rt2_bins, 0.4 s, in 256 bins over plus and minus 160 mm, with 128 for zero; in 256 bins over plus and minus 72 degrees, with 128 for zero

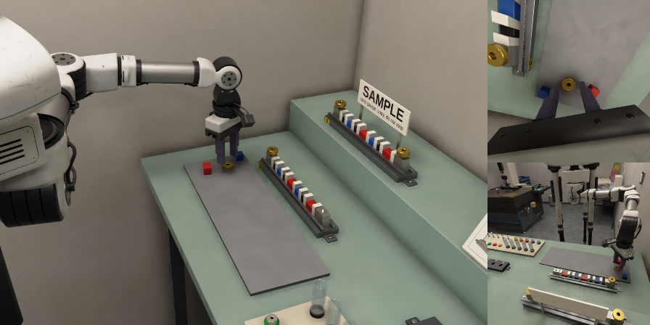R 781 149 50, 1 0 -100, -99 -16 -1, 40. Base. Camera 5 -752 751, 58 63 -52, 74 -67 1

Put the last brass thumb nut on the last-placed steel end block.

0 128 128 110 128 128 128 163 128 128 128
